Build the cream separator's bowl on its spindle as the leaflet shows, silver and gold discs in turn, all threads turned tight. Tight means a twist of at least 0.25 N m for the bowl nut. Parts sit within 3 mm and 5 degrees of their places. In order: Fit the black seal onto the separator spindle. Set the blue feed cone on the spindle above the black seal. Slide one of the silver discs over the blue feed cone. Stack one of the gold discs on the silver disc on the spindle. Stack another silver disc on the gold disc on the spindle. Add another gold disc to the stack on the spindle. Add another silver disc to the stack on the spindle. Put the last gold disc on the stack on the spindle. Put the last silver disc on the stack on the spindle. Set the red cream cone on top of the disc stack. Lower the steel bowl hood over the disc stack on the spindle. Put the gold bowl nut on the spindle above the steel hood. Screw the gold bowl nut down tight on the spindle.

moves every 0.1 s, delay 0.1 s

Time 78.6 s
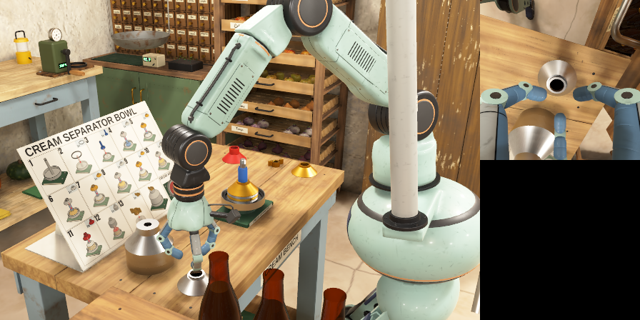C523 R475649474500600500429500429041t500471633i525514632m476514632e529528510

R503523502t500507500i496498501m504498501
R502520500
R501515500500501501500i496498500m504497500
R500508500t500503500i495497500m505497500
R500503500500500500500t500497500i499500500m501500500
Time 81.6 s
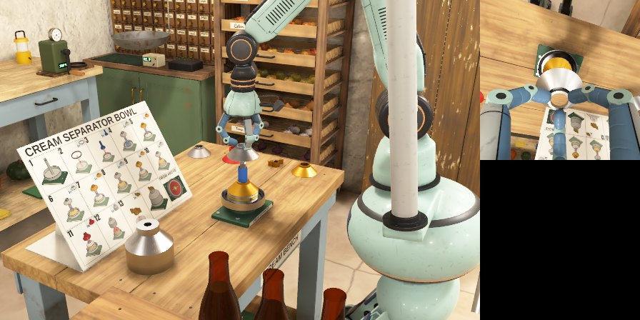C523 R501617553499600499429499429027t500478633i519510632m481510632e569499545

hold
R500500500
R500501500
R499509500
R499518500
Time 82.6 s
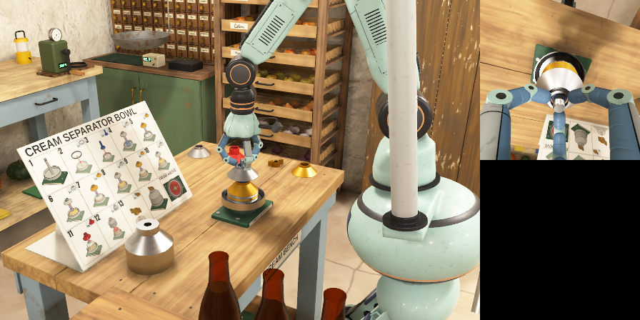C523 R501633554500600500429500430027t500478633i519510632m481510632e558503547

R500521500t500508495i493493495m508494494
R500514500t500503499i497498499m503498499
R501507500t500499500i501501500m499501500
R501503500t500497500i503502500m497502500
Rt500494500i505503500m495503500
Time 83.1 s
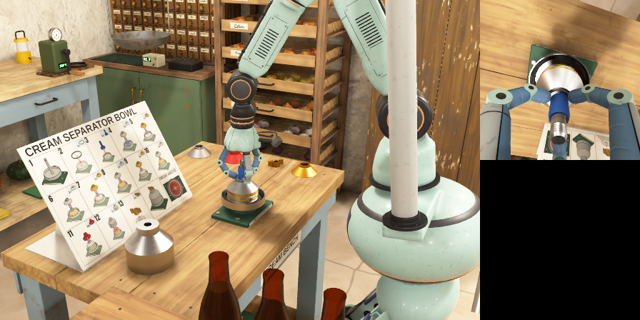C523 R501640554500600500429500430028t500477632i519510632m481510632e551507548

Rt500494500i506503500m494504500
Rt500497500i504503500m496503500
hold
R500495500
R500485500
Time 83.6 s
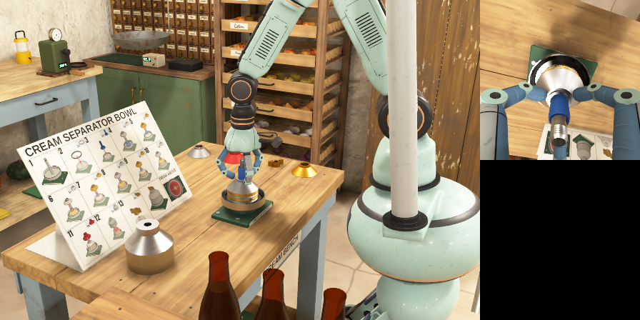C523 R501640554500600500429500430041t500471633i525514632m475514632e551507548

R500474500
R501465501
R504467505
R509481513
R517496523
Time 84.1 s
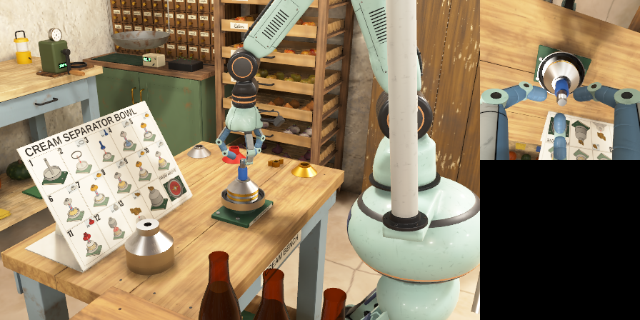C523 R502626556499600500429499430041t500472633i525514632m475514632e562502546

R525508532
R530514539
R532515542
R532516541
R533517542
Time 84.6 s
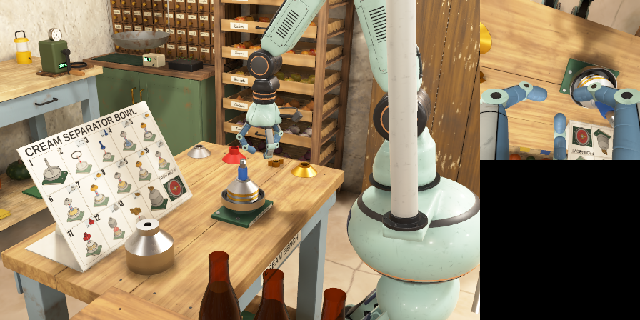C523 R517631575499600499429499430041t500472633i525514632m475514632e567501550

R533516542
R533516543
R533516542501500499500
R534516543
R533516542
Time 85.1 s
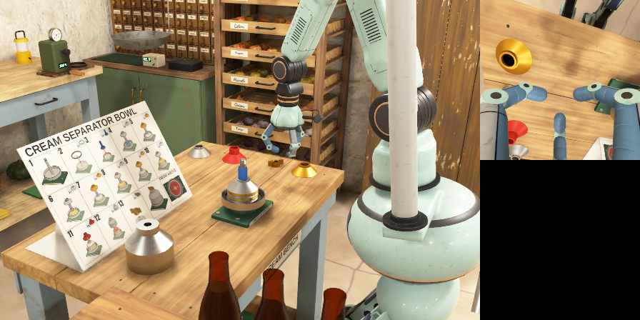C523 R535640598499600499429499430041t500472633i525514632m475514632e565504561

R532516541
R528515538
R522512529
R515508519
R507503509
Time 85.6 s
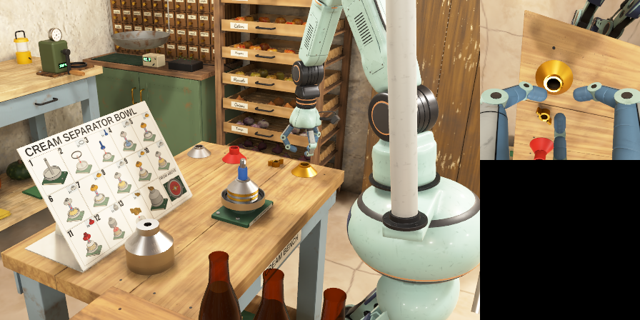C523 R549647617499600499429499430041t500471633i525514632m475514632e566509576

hold
hold
hold
R499508500
R499516500
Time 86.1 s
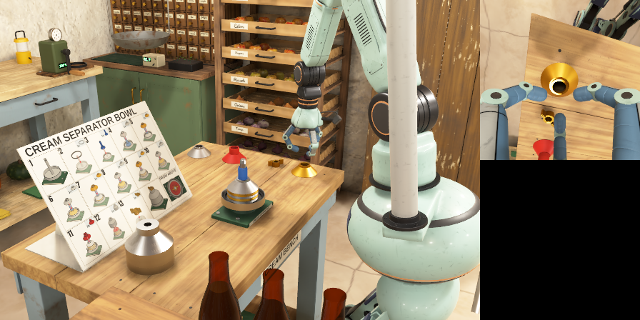C523 R550648618500600500429500430041t500472633i525514632m475514632e566510577

R499521501
R499524501t500506500i496498500m504498500
R499521500
R500515499i496498500
R500507499t500503500i496498500m504498500
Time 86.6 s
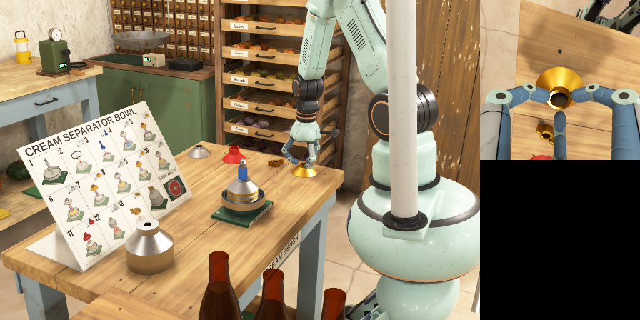C523 R550659618500600500429500430033t500477633i522513632m478513632e562516585

Rt500497501i497498501m501499501
R500503500t500500499i497498499m504498498
Rm505498498
R501502500
R501498500
R500493500
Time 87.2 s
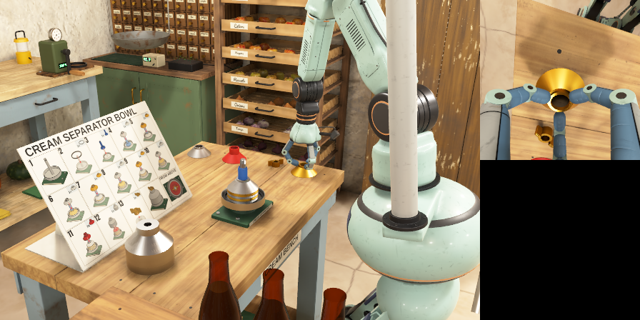C523 R550660618500600500429500430031t500477631i520511631m479512632e562517586

R499484498t500503500i497498499m504498499
R496476493i496498499m503498499
R487472483t500504499i495497498m504497498
R479471473t500505498i494496497m506497497
R473471466t500506497i493496496m507496496
